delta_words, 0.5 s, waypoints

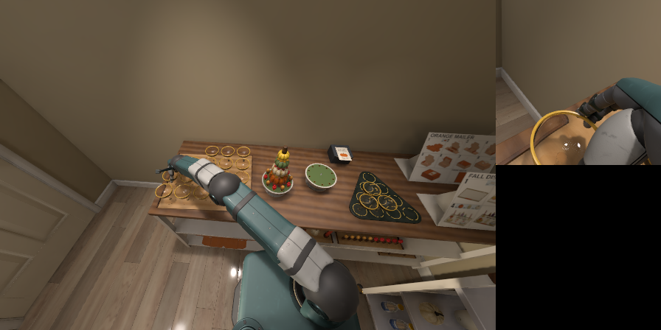R -430 749 551, -35 93 -13, -35 0 94, 76, tips 15 4 125, 21 97 127, 4 92 125. Base. Camera 858, 0 77 64, 100 0 0

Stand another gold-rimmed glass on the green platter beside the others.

R up 30 tipaway 0 close 15t501515501i500493501m500490499 B500500500
